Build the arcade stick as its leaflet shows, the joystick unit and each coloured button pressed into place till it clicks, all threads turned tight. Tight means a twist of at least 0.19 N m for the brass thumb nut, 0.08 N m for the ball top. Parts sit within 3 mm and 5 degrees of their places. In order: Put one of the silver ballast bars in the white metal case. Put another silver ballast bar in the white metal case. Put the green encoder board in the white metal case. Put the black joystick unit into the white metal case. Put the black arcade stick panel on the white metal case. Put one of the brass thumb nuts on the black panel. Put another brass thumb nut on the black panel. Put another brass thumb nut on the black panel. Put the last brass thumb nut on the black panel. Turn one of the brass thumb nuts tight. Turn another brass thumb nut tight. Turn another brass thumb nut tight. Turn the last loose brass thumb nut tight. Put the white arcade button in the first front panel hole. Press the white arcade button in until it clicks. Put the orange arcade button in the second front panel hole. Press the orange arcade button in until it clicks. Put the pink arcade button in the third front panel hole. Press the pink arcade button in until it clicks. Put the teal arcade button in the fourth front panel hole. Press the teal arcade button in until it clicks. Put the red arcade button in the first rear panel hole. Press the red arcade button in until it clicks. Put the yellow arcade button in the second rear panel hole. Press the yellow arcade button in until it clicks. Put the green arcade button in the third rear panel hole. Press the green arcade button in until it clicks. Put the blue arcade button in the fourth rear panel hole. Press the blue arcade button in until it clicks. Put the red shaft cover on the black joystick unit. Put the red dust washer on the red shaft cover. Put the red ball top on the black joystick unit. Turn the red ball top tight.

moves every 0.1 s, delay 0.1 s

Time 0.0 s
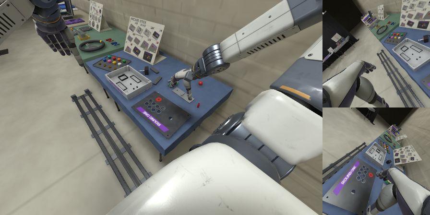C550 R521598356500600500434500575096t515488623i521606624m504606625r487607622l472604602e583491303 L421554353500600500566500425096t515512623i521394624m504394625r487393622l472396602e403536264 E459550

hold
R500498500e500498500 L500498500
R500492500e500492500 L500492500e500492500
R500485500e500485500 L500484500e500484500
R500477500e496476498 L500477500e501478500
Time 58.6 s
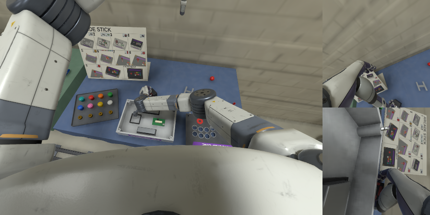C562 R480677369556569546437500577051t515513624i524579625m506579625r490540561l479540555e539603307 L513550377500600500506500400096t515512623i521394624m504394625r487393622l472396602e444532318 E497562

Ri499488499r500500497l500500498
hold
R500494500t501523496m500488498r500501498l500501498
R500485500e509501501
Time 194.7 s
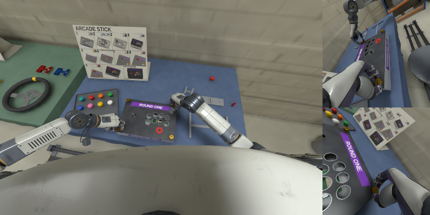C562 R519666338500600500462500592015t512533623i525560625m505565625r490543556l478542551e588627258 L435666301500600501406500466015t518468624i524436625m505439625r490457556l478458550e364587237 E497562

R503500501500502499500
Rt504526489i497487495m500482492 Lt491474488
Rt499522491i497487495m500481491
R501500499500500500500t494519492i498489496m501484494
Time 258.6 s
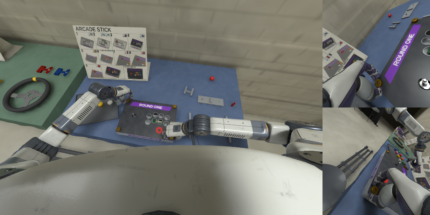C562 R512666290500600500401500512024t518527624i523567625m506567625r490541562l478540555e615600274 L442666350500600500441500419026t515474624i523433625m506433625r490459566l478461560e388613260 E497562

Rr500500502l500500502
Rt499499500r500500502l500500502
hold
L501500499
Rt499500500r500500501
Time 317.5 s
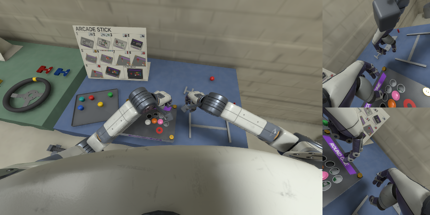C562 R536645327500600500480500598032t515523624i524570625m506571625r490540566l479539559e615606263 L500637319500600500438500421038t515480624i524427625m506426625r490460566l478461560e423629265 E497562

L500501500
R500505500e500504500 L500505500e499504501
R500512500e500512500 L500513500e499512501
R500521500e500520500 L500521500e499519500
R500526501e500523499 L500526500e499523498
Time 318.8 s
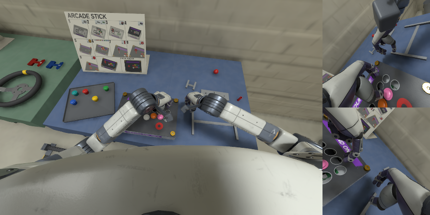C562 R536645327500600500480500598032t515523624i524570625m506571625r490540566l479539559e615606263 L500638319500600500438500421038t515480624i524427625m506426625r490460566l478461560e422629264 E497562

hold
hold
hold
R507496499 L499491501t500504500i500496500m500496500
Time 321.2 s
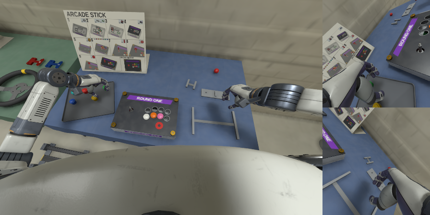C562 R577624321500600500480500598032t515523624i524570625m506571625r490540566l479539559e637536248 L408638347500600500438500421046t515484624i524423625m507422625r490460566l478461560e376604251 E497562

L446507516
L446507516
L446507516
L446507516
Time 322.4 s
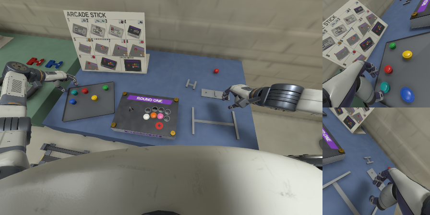C562 R577624321500600500480500598032t515523624i524570625m506571625r490540566l479539559e637536248 L357648362500600500438500421046t515484624i524423625m507422625r490460566l478461560e379593275 E497562

hold
hold
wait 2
L499505497
L498510494
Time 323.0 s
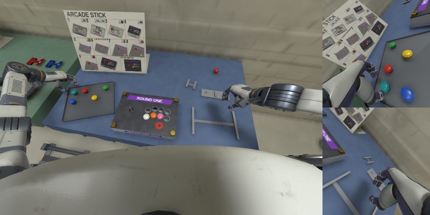C562 R577624321500600500480500598032t515523624i524570625m506571625r490540566l479539559e637536248 L357648362500600500438500421046t515484624i524423625m507422625r490460566l478461560e379593274 E497562

L498515494
L499517497
L501517499
L501513500
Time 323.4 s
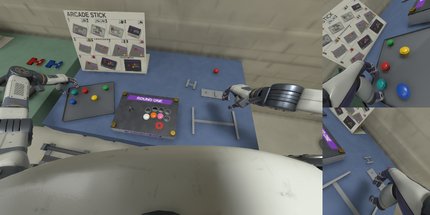C562 R577624321500600500480500598032t515523624i524570625m506571625r490540566l479539559e637536248 L356653360500600500438500421046t515484624i524423625m507422625r490460566l478461560e379595274 E497562

L500507500
hold
hold
L500500500t500493500i500505500m500506500
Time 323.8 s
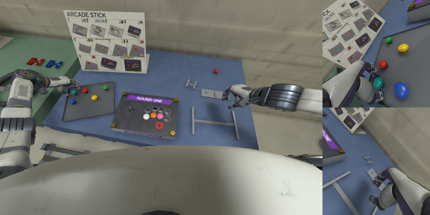C562 R577624321500600500480500598032t515523624i524570625m506571625r490540566l479539559e637536248 L356657360500600500438500421046t515484624i524423625m507422625r490460566l478461560e380595275 E497562

Lt500488500i500511500m500512500
Lt500492500i500508500m500508500
Li499501500m500501499r500500499l501500499
Lt501492498i499501499m500502498r500500497l501500497
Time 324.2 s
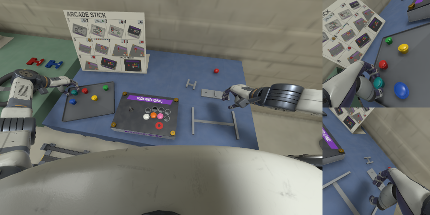C562 R577624321500600500480500598032t515523624i524570625m506571625r490540566l479539559e637536248 L356657360500600500438500421030t515476624i524431625m507430625r490460566l478461560e380595275 E497562

Lt501487497i499504499m499505498
Li499506499r500500497l501500497
Li499506499m500507498r500500497l501500497
Lt500491498m500506499
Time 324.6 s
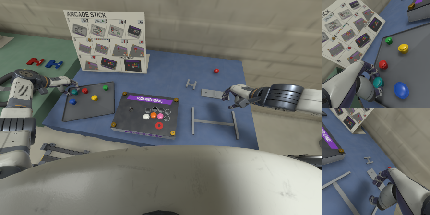C562 R577624321500600500480500598032t515523624i524570625m506571625r490540566l479539559e637536248 L356657360500600500438500421027t516473624i523431625m506430625r490460562l479461556e380595275 E497562

Lt499493498i500504499m500505499r500500497l500500498
Lm500504499r500499497l500500498
Ll500500498
L500495500r500499498l500499498
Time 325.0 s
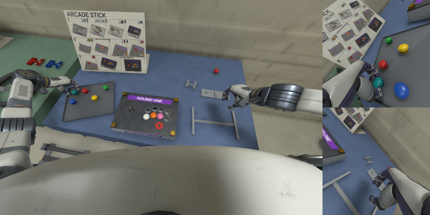C562 R577624321500600500480500598032t515523624i524570625m506571625r490540566l479539559e637536248 L356657360500600500438500421028t515474624i524431625m506431625r490459559l479461553e380595275 E497562

L500485500
L502470499t501492499r500499498l500499499
L505456498
L513451496
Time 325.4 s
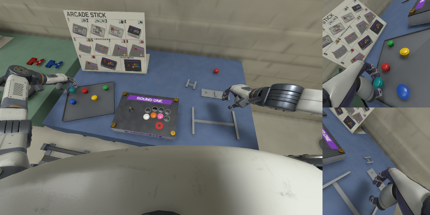C562 R577624321500600500480500598032t515523624i524570625m506571625r490540566l479539559e637536248 L357649359500600500438500421028t515474624i524431625m506431625r490458557l479460552e379595273 E497562

L525454492r499499499l500499499
L537466487t501490497i499504499m500505498
L546478484t501488497i499505499m500506498
L552489483r500499500l500499500
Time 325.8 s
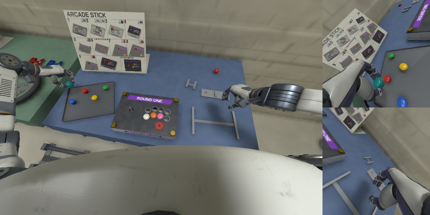C562 R577624321500600500480500598032t515523624i524570625m506571625r490540566l479539559e637536248 L370631355499600500438500421027t515473624i523431625m506431625r490458556l478459551e373595260 E497562

L554495482i499506499
L554499482e498506478
L554500482t500488497
L554500482
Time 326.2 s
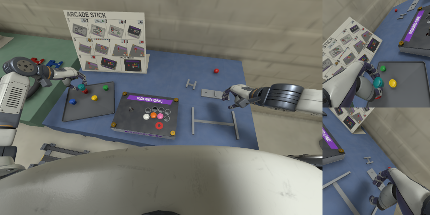C562 R577624321500600500480500598032t515523624i524570625m506571625r490540566l479539559e637537248 L392630348499600500439500421027t515473624i523431625m506431625r490457556l478458551e372598251 E497562

L554500482
L554499482
L554499482
L554499482
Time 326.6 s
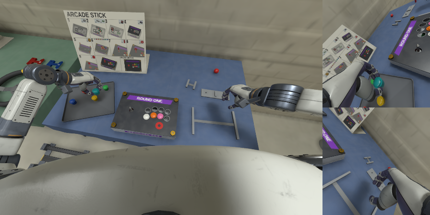C562 R577624321500600500480500598032t515523624i524570625m506571625r490540566l479539559e637537248 L414630341499600500439500421027t515473624i523431625m506431625r490457556l478458551e374602248 E497562

L555500482
L554499482e516518506
L554499482
L554499482
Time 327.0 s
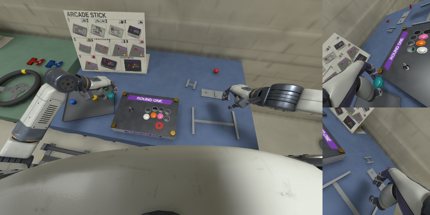C562 R577624321500600500480500598032t515523624i524570625m506571625r490540566l479539559e637536248 L436630333500600500438500421027t515473624i523431625m506431625r490457556l478458551e380608250 E497562

R500500500 L554499482
L554499482
L554499482
L553499482
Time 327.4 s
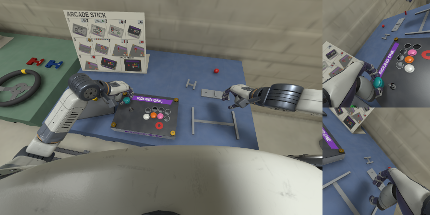C562 R577624321500600500480500598032t515523624i524570625m506571625r490540566l479539559e637537248 L458629326500600500439500421027t515473624i523431625m506431625r490457556l478458551e390616255 E497562

L554499482
L554499482
L555499482e545519514
L554499482
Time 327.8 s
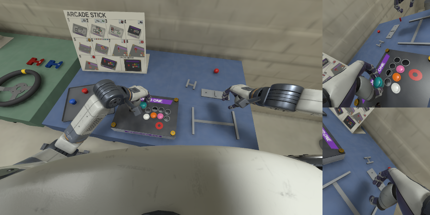C562 R577624321500600500480500598032t515523624i524570625m506571625r490540566l479539559e637537248 L480629319500600500439500421027t515473624i523431625m506431625r490457556l478458551e406624262 E497562

L555499481t500490498i500505499m500505499
L550506483t501489497
L545518485t501488497i499506499m500506499
R500500500 L532526489t501490498i499505499m500505499
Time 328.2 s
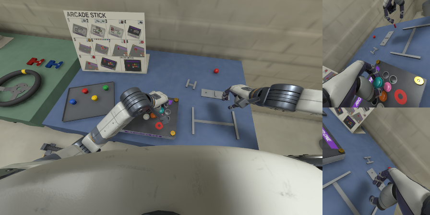C562 R577625321500600500480500598032t515523624i524570625m506571625r490540566l479539559e637537248 L498631313500600500438500421027t515473624i524431625m506431625r490457556l478458551e419628265 E497562

L517526494t500492498i499504499
L505520498t500491498i499505499
L500510499t500493498i499504499m500504498
hold
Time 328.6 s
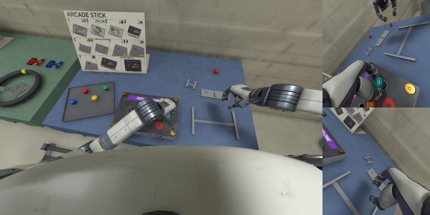C562 R577624321500600500480500598032t515523624i524570625m506571625r490540566l479539559e637537248 L505640310500600500438500421027t515473624i523431625m506431625r490457556l478458551e424630261 E497562

L500500500m500504499
hold
hold
hold
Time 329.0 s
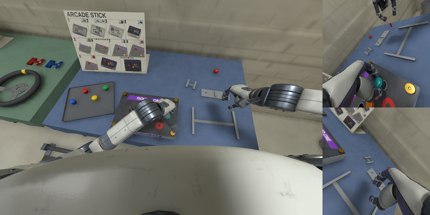C562 R577625321500600500480500598032t515523624i524570625m506571625r490540566l479539559e637537248 L505640310500600500438500421028t514474624i523431625m506431625r490457556l478458551e424630261 E497562

hold
L499507500
L499513500
L499516499
L499514499
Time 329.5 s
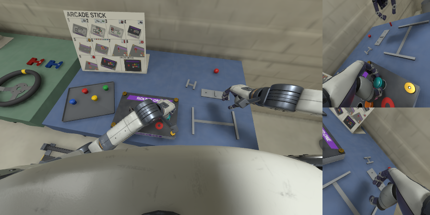C562 R577625321500600500480500598032t515523624i524570625m506571625r490540566l479539559e637537248 L505642310500600500438500421028t514474624i523431625m506431625r490457556l478458551e423631259 E497562

L500509500
L500504500
hold
hold
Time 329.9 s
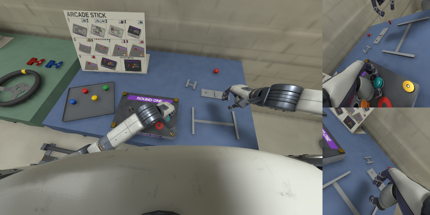C562 R577625321500600500480500598032t515523624i524570625m506571625r490540566l479539559e637537248 L505646310500600500438500421028t514474624i523431625m506431625r490457556l478458551e422631257 E497562

hold
Lt501496499i500502499m500502499
Lt499500500i500501500m500501500
Lt500502500i500498500m500498500
Lt500503500i500496500m500496500
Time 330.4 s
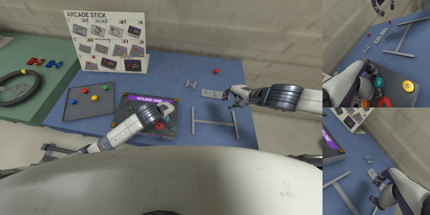C562 R577625321500600500480500598032t515523624i524570625m506571625r490540566l479539559e637537248 L505646310500600500438500421029t515474624i523431625m506430625r490457556l478458551e422631257 E497562

Li500497500m500497500
Lt500502500i500499500m500498500r500501501l500500501
L500496501t500502500i500499500r500502503l501502503
L501490501r500501503l501503504
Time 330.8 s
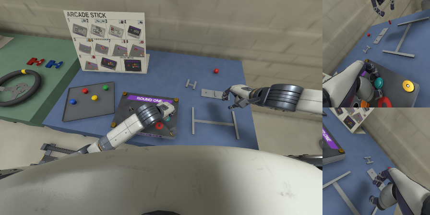C562 R577625321500600500480500598032t515523624i524570625m506571625r490540566l479539559e637537248 L505646310500600500438500421035t514477624i523428625m506427625r490457557l478458552e422631258 E497562

L505487506r500502506l500501504
L512491514t501501501r500501505l500500502
L513499517r500500504l500500502
L509507513r500500502
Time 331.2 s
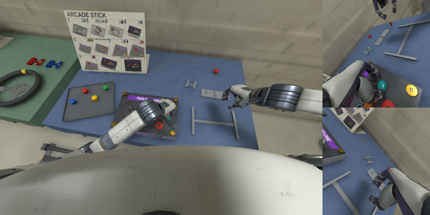C562 R577624321500600500480500598032t515523624i524570625m506571625r490540566l479539559e637537248 L507642313500600500438500421037t514479624i523427625m506427625r490460562l478460556e425630261 E497562

L504511506r500500502l500500502
L501512501r500500502l501500502
L500511500r500500502
hold
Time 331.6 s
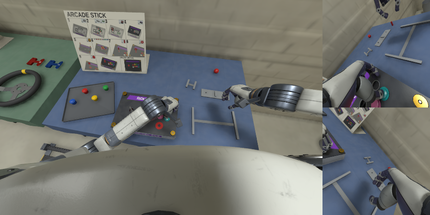C562 R577624321500600500480500598032t515523624i524570625m506571625r490540566l479539559e637537249 L509644317500600500438500421038t515480625i523427625m506427625r490459565l478460558e427630263 E497562

Ll500501501
L499511500t501499500
hold
hold
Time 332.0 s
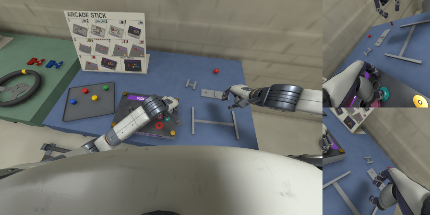C562 R577625321500600500480500598032t515523624i524570625m506571625r490540566l479539559e637537249 L510645317500600499438499421039t514481624i523427625m506427625r490460566l478461559e428630264 E497562

L499500500t502498500
L498488500t502502501i500496501m500496500
L491470504t501504501e495494513
L481460507t500504500e487488523
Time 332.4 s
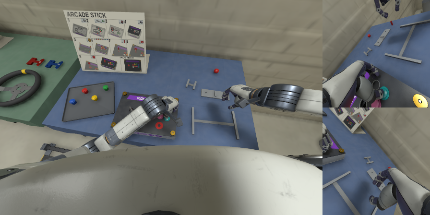C562 R577625321500600500480500598032t515523624i524570625m506571625r490540566l479539559e637537248 L509643316499600499438499421039t516480624i523426625m506426625r490460566l478461559e428630264 E497562

L465470512t499502500i500499500
L453487517
L446499520
L445503520
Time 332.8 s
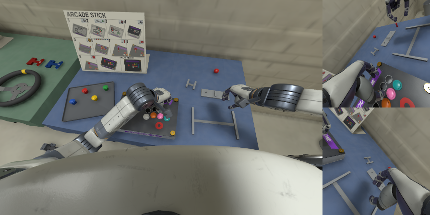C562 R577624321500600500480500598032t515523624i524570625m506571625r490540566l479539559e637536248 L497632321500600500438500421046t515484625i523423626m506423625r490460566l478461559e418626269 E497562

L445504519
L446504520
L446504520
L446505520
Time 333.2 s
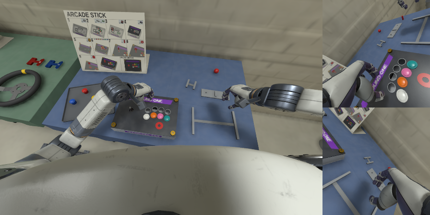C562 R577624321500600500480500598032t515523624i524570625m506571625r490540566l479539559e637536248 L472633330500600500438500421046t515484625i523423626m506423625r490460566l478461559e397618263 E497562

L445505520
L446504520
L446504520
L446504520
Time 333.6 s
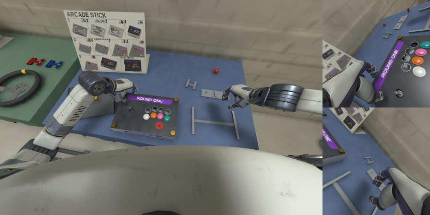C562 R577624321500600500480500598032t515523624i524570625m506571625r490540566l479539559e637536248 L450635338500600500438500421046t515484625i523423626m506423625r490460566l478461559e385611258 E497562

L445505520
L446504520
L446504520
L446504520
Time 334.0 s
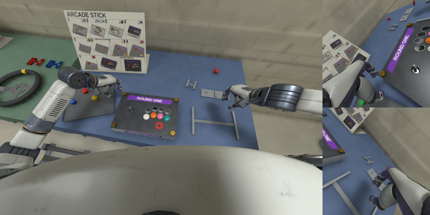C562 R577624321500600500480500598032t515523624i524570625m506571625r490540566l479539559e637537248 L430636345500600500438500421046t515484625i523423626m506423625r490460566l478461559e379605256 E497562

L446504519
L447504519
L446504520
L446504520
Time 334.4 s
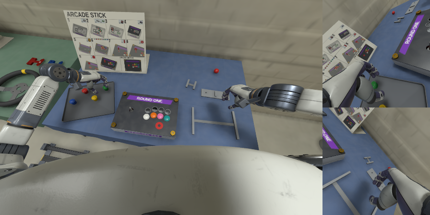C562 R577624321500600500480500598032t515523624i524570625m506571625r490540566l479539559e637537248 L406638354500600500438500421046t515484625i523423626m506423625r490460566l478461559e375599257 E497562

L446504520
L447505519
L449510519
L454514517
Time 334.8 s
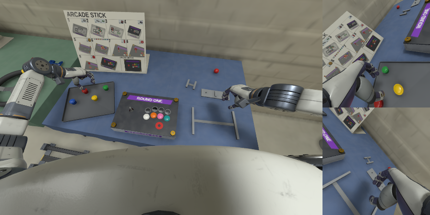C562 R577624321500600500480500598032t515523624i524570625m506571625r490540566l479539559e637537248 L387640360500600500438500421046t515484625i523423626m506423625r490460566l478461559e375597263 E497562

L470520511
L487521505
L496515501
hold
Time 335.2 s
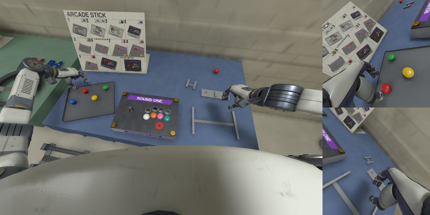C562 R577624321500600500480500598032t515523624i524570625m506571625r490540566l479539559e637537248 L373647365501600500438500421046t515484625i523423626m506423625r490460566l478461559e379596271 E497562

hold
hold
hold
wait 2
L499505497
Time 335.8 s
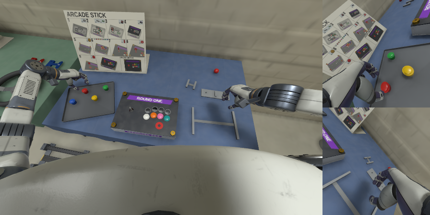C562 R577624321500600500480500598032t515523624i524570625m506571625r490540566l479539559e637537248 L373648365500600500438500421046t515484625i523423626m506423625r490460566l478461559e379597271 E497562

L498510494
L498515493
L498517495
L499517498500501500500
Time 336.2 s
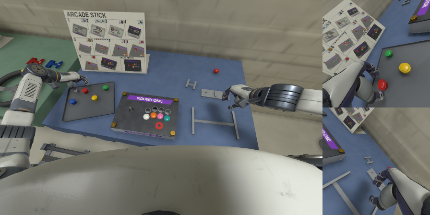C562 R577624321500600500480500598032t515523624i524570625m506571625r490540566l479539559e637537248 L372652363500600500438500421046t515484625i523423626m506423625r490460566l478461559e379598269 E497562

L500514500
L501508500
hold
hold
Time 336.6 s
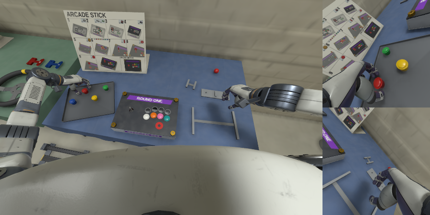C562 R577624321500600500480500598032t515523624i524570625m506571625r490540566l479539559e637537248 L372657363500600500438500422046t515484625i523423626m506423625r490460566l478461559e380599270 E497562

Lt500493500i500507500m500506500
Lt500497500i500502500m500501500
Lt500492499i500504499m500503499r500500499l501500499
Lt500495500i500506500m500505500r500501500l501500500
